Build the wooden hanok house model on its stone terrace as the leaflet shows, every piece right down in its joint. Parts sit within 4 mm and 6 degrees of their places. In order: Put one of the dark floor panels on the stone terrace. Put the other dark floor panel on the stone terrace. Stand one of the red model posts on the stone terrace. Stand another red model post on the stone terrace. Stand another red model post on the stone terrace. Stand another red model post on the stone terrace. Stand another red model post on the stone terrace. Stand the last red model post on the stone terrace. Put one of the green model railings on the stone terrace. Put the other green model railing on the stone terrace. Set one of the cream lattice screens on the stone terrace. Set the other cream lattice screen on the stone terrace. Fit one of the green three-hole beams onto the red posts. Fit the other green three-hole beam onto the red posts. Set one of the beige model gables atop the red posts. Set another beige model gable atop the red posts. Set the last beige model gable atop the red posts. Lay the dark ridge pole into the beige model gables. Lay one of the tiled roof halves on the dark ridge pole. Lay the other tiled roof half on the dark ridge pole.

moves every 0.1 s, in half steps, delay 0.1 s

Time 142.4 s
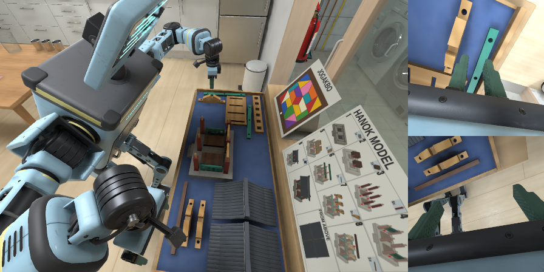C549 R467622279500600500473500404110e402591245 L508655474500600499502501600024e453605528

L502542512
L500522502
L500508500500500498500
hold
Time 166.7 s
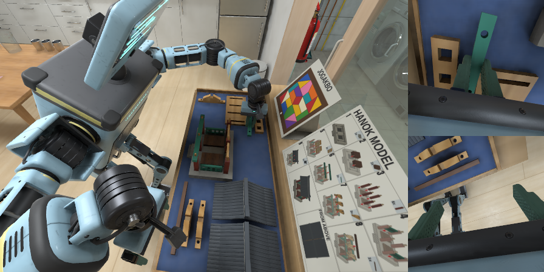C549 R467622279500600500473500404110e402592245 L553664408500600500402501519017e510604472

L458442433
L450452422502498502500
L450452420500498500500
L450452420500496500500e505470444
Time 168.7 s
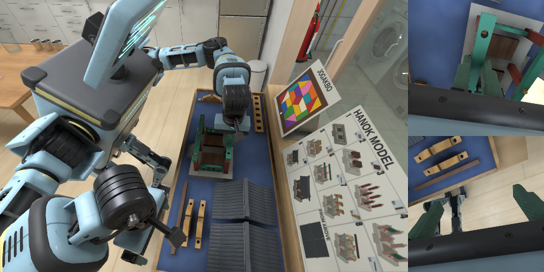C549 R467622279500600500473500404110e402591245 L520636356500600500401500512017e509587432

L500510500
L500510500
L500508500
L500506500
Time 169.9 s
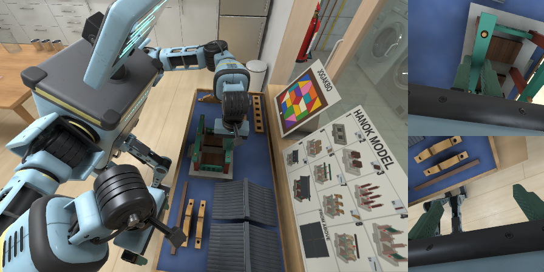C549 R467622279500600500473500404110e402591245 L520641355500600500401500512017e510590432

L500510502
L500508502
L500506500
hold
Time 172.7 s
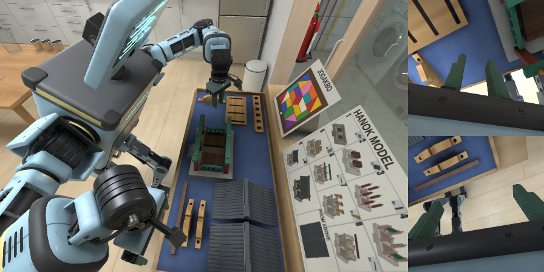C549 R467622279500600500473500404110e402592245 L512640420501600500431500427032e498591493

L490514585500462500500
L488516586502464500500
L490516587502464500500
L490514587500464500500
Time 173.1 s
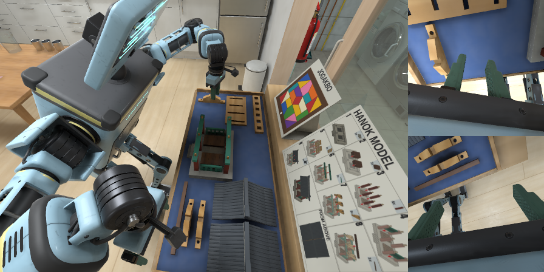C549 R467622279500600500473500404110e402592245 L510644439501600500454500411032e486595509

L490514587500464500500
L491520581500466502503
L491532571500470502500
L494540552502478500500
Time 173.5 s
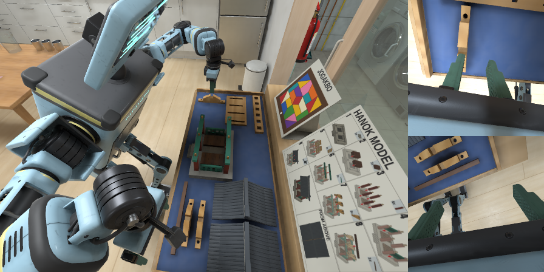C549 R467622279500600500473500404110e402592245 L508648457500600499479499402035e470601521

L497540527502488500500
L500530508
L500514500
hold
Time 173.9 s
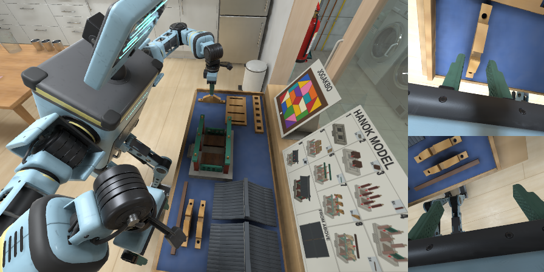C549 R467622279500600500473500404110e402592245 L508655462500600500487500401035e463604524

L500500500
hold
L502506500
L500520498
L500532498498500498500
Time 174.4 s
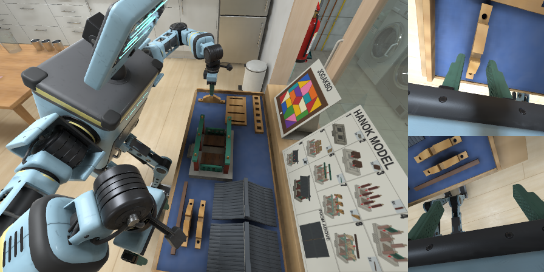C549 R467622279500600500473500404110e402591245 L508656462500600500487500401035e463604524

L500540500
L500540500
L498536500
L498524500
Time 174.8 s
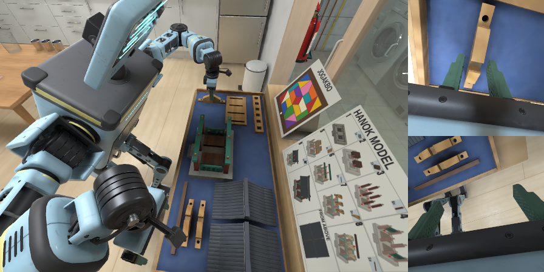C549 R467622279500600500473500404110e402591245 L508664462501600499487499401035e463606525

L500510500
hold
L500500500500500500465
hold
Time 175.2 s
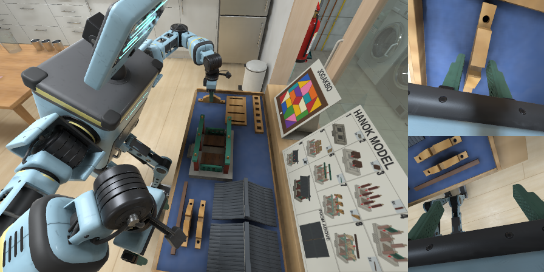C549 R467622279500600500473500404110e402591245 L508667462501600499487499401035e463606525

hold
hold
L500496500
L500482500
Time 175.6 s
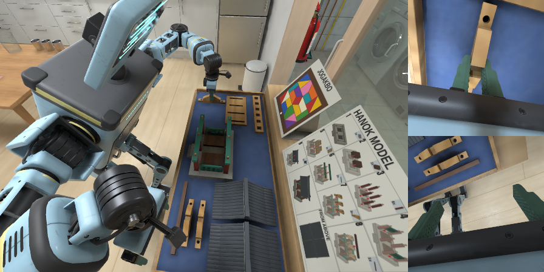C549 R467622279500600500473500404110e402591245 L508667462501600499487499401018e463606525

L501464496
L502446477
L501436455e543478481
Re498498500 L503440430e565468465
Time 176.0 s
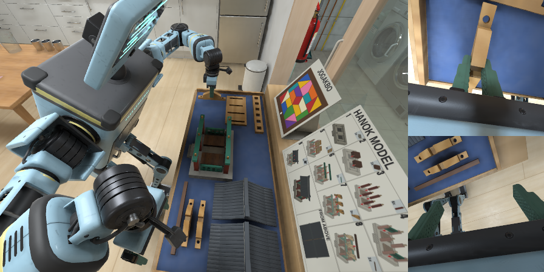C549 R467622279500600500473500404110e402591245 L508658459501600499487499401018e464605524

L503448412e580464450
L502450406e582464441
L504450405e577458434
L504450405
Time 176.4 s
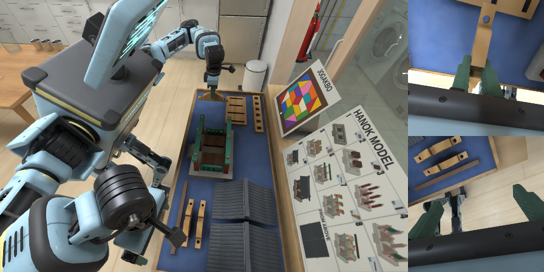C549 R467622278500600500473500404110e402591245 L508646440501600500487500401018e480598514

L502450404
L502450404500500500500
L502450406
L504450405500498500500e544454412
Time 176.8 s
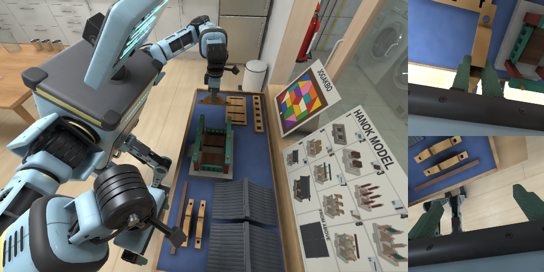C549 R467622279500600500473500404110e402591245 L509635420501600500487500401018e495589498

L504452405
L501468412
L501486422
L503510451
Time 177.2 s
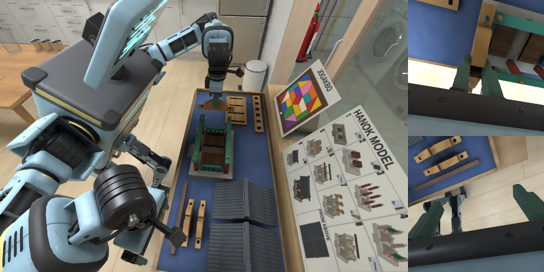C549 R467622278500600500473500404110e402591245 L509627400501600501488501401018e503580478

L502526479
L500522498
L500508502
hold
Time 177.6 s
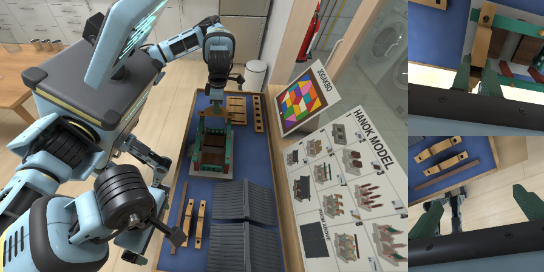C549 R467622279500600500473500404110e402591245 L509631396501600500488500401018e506581472

hold
L500502500
L500506500
L498508500
L498508500
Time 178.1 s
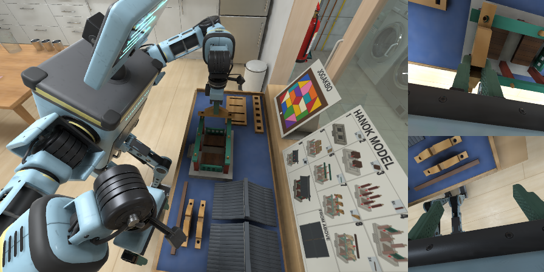C549 R467622279500600500473500404110e402591245 L510631396501600500488500401018e506582472

L500508500
L500508500
L500506500
L500506500
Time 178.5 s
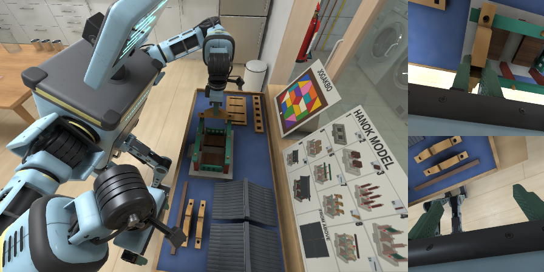C549 R467622279500600500473500404110e402591245 L509633396501600500487500401018e506582472

L500508500
L500508502e498496502
L500508502
L500508500
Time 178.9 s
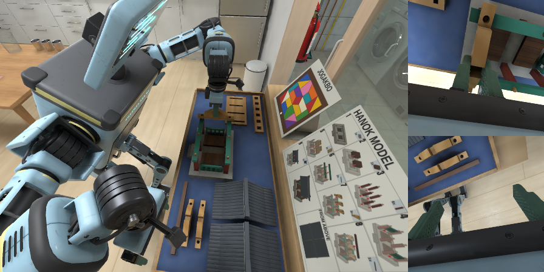C549 R467622279500600500473500404110e402591245 L509635396501600500488500401018e506583472

L500508500
hold
hold
L500502500500500500511
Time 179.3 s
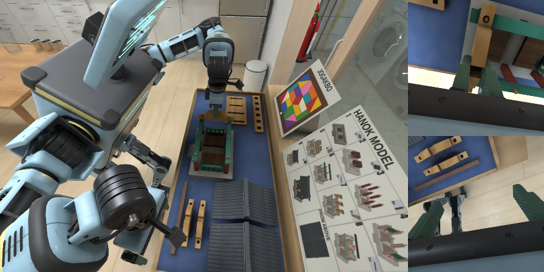C549 R467622279500600500473500404110e402591245 L509636396501600500488500401018e506583473

hold
hold
hold
R500502502500504500496 L500488500
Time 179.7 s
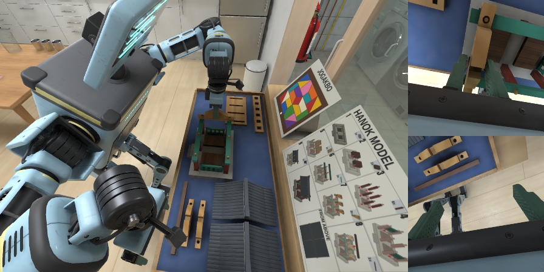C549 R467622279500600500473500404110e402591245 L509636396501600500488500401029e506583473

R505506505500512500500 L500466500
R508510511500520500492 L501444506
R511514514500528500500 L503426518
R513516516500534500492 L506430544500500500503
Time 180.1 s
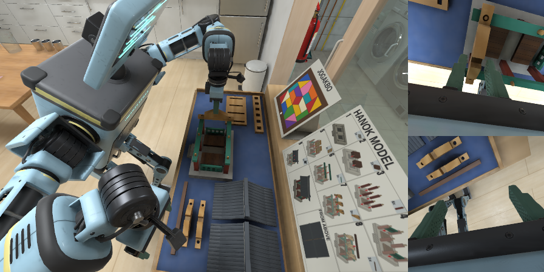C549 R468623280500600500463500407098e403591245 L510627397501600500488500401029e505580473

R514516518500538500500 L509452576e470492565
R514516520500538500492 L511474598e461506585
R514516520500536500500 L512484606e458516588
R514516518500538500492 L512484606500500502504e455522584
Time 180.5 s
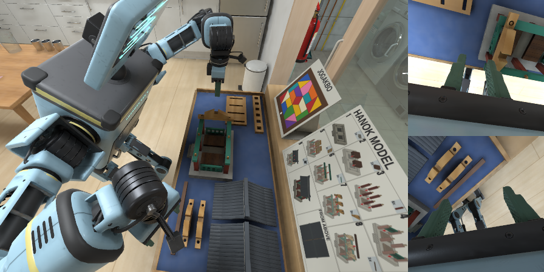C549 R471627284500600500439500421082e406591245 L511618413501600499488500401032e499578485

R513516516500538500500 L512484604e452520577
R514518518500536500492 L510486602502500500503
R516518517500536498500 L510486602
R516518517500538498492 L511494600
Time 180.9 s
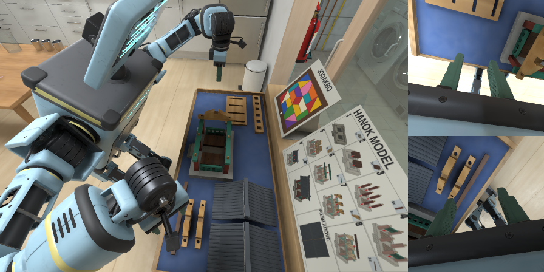C549 R474631288500600500419500441066e410590246 L514615436501600499487500401039e489583503

R514516518502538500500 L511508588
R514516518502538500492 L508522564
R516518517500536500500 L504530532
R513518516500536500492 L502528510
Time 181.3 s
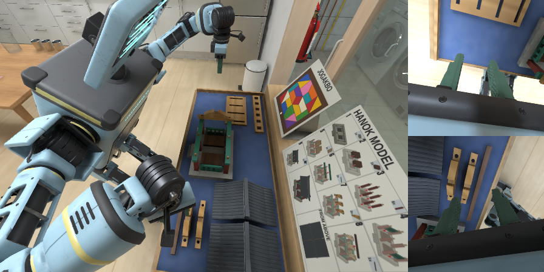C549 R477634292501600500406501466050e414590247 L516617452501600499488500401039e479590513

R513516516500538500500e515492505 L500514502
R514516518500538500492
R514518518500536500500
R513536516500532500495
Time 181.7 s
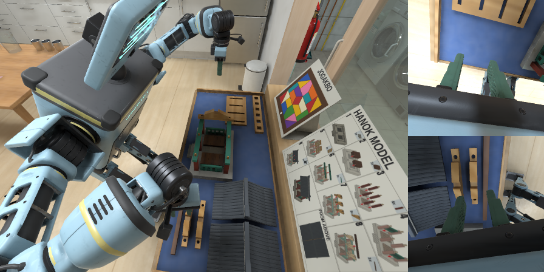C549 R480638295500600500400500494034e418589248 L516620453501600500487500401039e478592515

R512560512500528498500
R508566509500520498500
R503554504
R500534502500502500500
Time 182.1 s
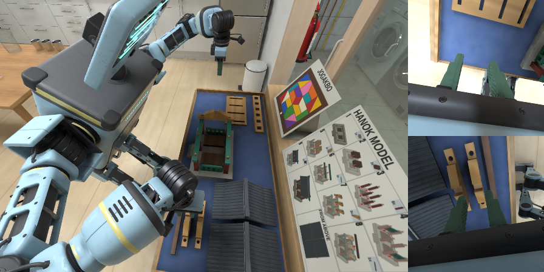C549 R482650297500600499401501512029e422592249 L516620453501600500488500401039e478592515

R500514500
hold
R500500500
hold
R500508500
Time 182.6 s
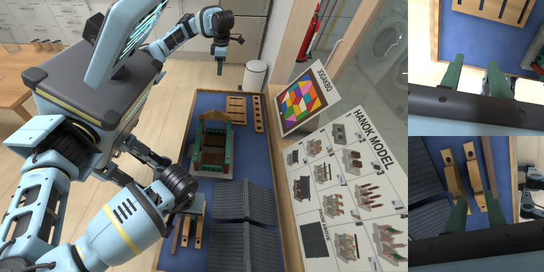C549 R482653298500600499401501512029e423594249 L516620453501600500488500401039e478592515

R498518502502500500500
R499528504502498502500e502504500
R499532504
R499536504
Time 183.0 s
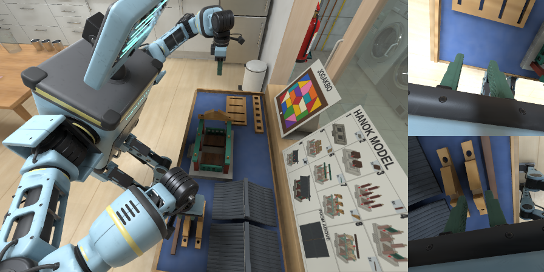C549 R482657298500600500401500511029e423595248 L516620453501600500488500401039e478592515

R498542502
R500542500
R500536500
R500524500
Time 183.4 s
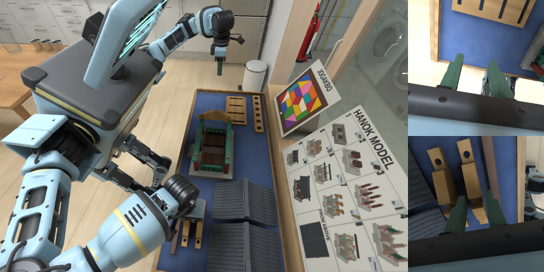C549 R482666299500600500401500511029e424598249 L516620453501600500488500401039e478592515

R500512500
hold
hold
R500500500500500500471
hold
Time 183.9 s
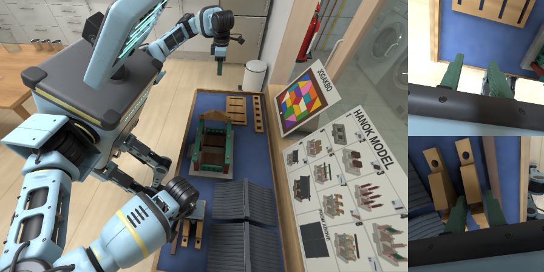C549 R482668299500600500401500511029e424600249 L516620453501600500488500401039e478592515

hold
hold
R500490500
R500472500
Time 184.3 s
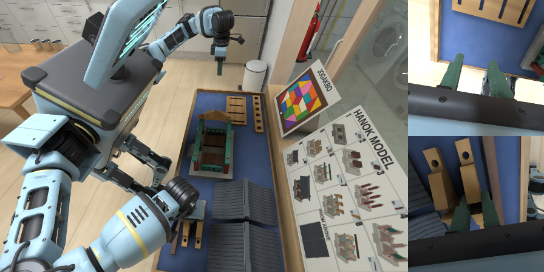C549 R482668299500600500401500511018e424600249 L516620453501600500488500401039e478592515

R500450500
R500428500e492466502
R500412502500498500500
R501400506500496500500
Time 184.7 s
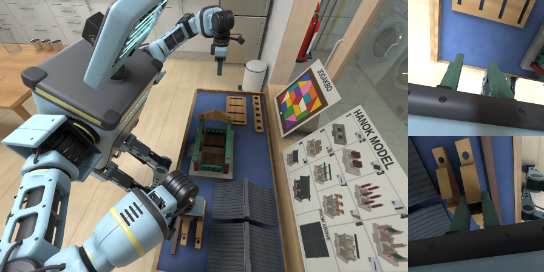C549 R482658299500600500401500511018e423596248 L516620453501600500488500401039e478592515

R506404519500488502500
R511418537500478502500
R518440550500470500500e539462525
R519466555500466500500
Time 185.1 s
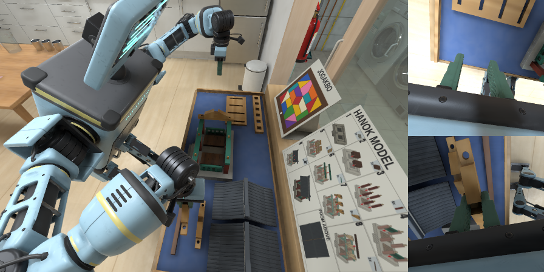C549 R483638303500600500400500502018e426588251 L516620453501600500488500401039e478592515

R519482557500464500500
R519488557502464500500
R519488557502464500500
R520486559500464500500
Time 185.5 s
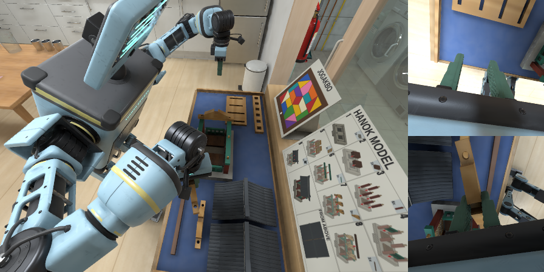C549 R487633315500600500403500476018e436583257 L516620453501600500488500401039e478592515

R517488558500466500500
R519488557500464498500
R519488557500464498500e540484539
R519486557500466500500
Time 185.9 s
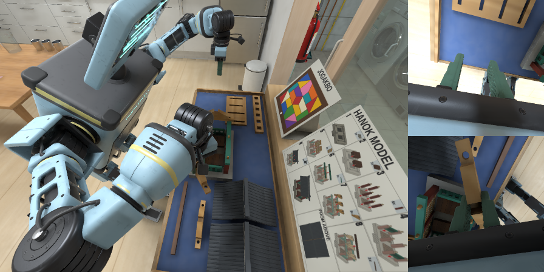C549 R491630327500600500413500451018e446581265 L516620453501600500488500401039e478592515

R517486558500466500500
R517488556502464500500
R519488557500464500500
R519486557500464500500
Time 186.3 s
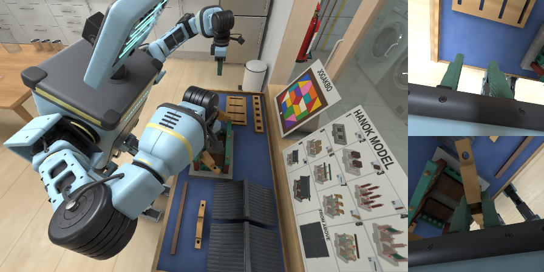C549 R495627340500600500429500430018e454579274 L516620453501600500488500401039e478592515

R517486558500464500500
R517488558502466500500e530492549
R519488555500466500500e528492552
R519488555500464498500e526494550
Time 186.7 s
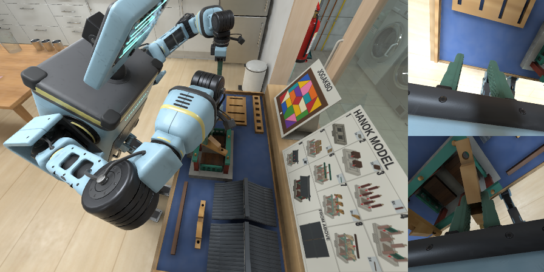C549 R499625352499600500450500413018e462578285 L516620453501600500488500401039e478592515

R519488557500464498500e524496550
R520488559502464500500
R518506553500468500500
R514534542500474498500
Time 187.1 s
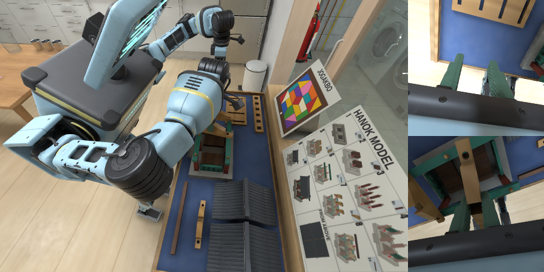C549 R503622364499600500475500403018e468577296 L516620453501600500488500401039e478592515

R510550529500482500500
R505546513502492500500
R501530504
R500512500
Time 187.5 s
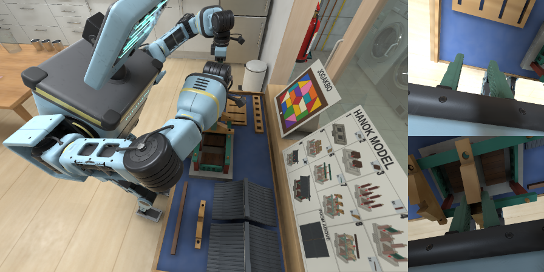C549 R506630371499600500489500401018e472582302 L516620453501600500488500401039e478592515

hold
R500500500
hold
R500502500
R500506500498498500500
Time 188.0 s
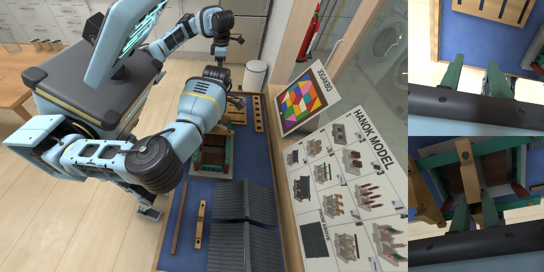C549 R506632371500600501489501401018e472583301 L516620453501600500488500401039e478592515

R500510500
R502510500498500500500
R502508498
R500508498
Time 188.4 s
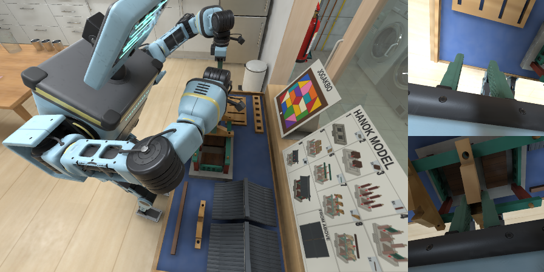C549 R506634371499600500489499401018e472584302 L516620453501600500488500401039e478592515

R500508500
R500506500
R500506500
R500508500
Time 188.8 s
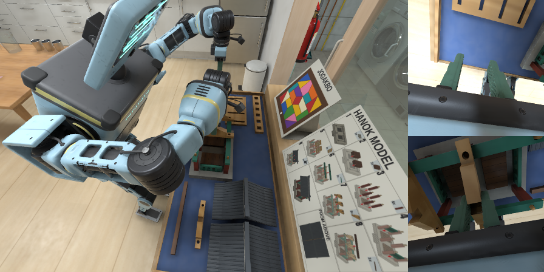C549 R506635371499600499489499401018e472585302 L516620453501600500488500401039e478592515

R500508500
R500510502e500500500
R500508502e500498502
Re500498502
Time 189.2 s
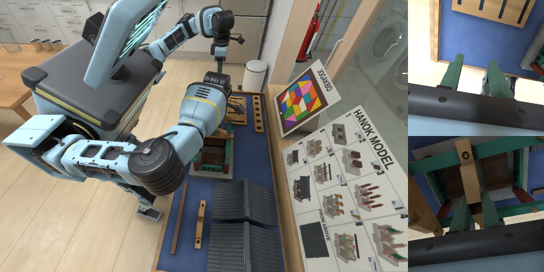C549 R506637371499600500489500401018e473585302 L516620453501600500488500401039e478592515

hold
hold
R500504500500500500511
hold
R500502500
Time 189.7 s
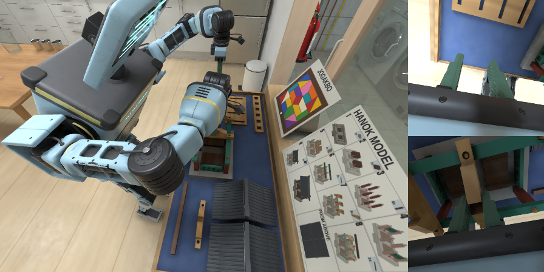C549 R506638371499600500489500401027e472585302 L516620453501600500488500401039e478592515

hold
R498486500
R498466500
R499446494500496500500
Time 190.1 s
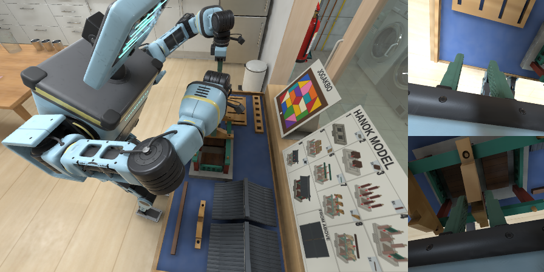C549 R506636371499600500489500401029e472585302 L516620453501600500488500401039e478592515

R497430484500490500500
R494444467500480500500
R492484451500470500500e482494459
R491514441500466500500
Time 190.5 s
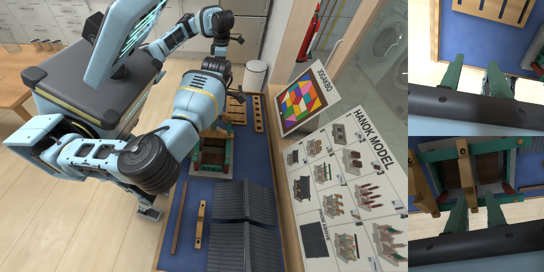C549 R505624366500600500500500400029e470580299 L516620453501600500488500401039e478592515

R490522437500464500500
R488522439500462500503
R488522439498462500500
R488522439498464500500
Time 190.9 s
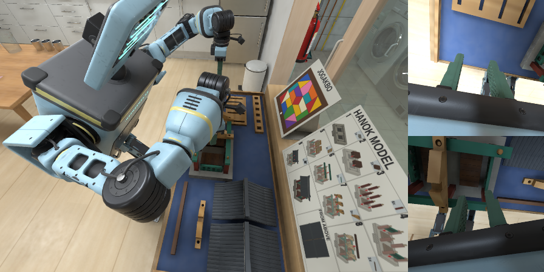C549 R502629353500600500528500404032e466583287 L516620453501600500488500401039e478592515

R490522439500464500500
R490524439500464500500
R490524439500464500500e469516455
R488522439500462500500
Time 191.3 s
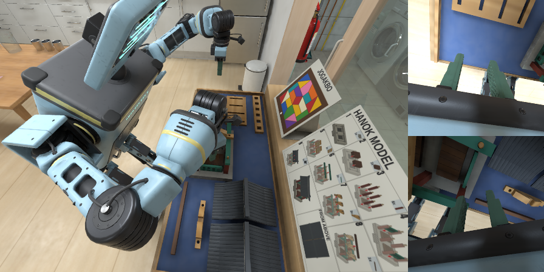C549 R500634340500600500552500415032e460589277 L516620453501600500488500401039e478592515

R489520441500462500500
R490522439498464500500
R490524439498464500500
R488522439500462502500
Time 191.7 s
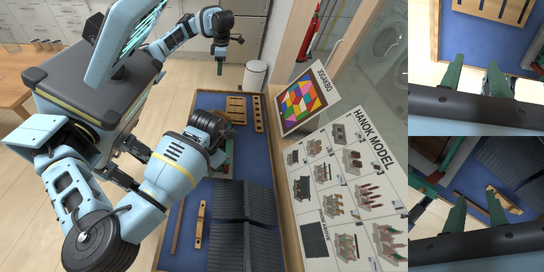C549 R498638327500600500574500433032e452593267 L516620453501600500488500401039e478592515

R490522439500464502500
R490522439500464500500e459512467
R489522441500464500500
R488522439500462500500
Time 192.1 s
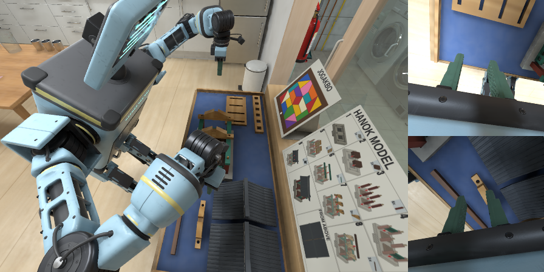C549 R496643314500600500590500456032e444597259 L516620453501600500488500401039e478592515

R490522439500462500500
R491528443500466498503
R492538449500468498500
R493544463500476500500
